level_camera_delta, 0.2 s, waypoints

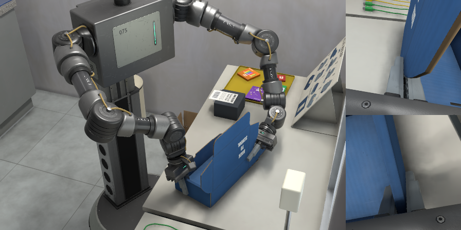R -2 1219 1194, 22 96 -18, -64 0 -77, 9. L 231 1170 1305, -60 31 -73, -77 0 63, 3. Base. Camera 1252, -3 59 80, 100 4 0

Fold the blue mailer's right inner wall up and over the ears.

R503512499501501501491 L500513498500500501497 B500500500
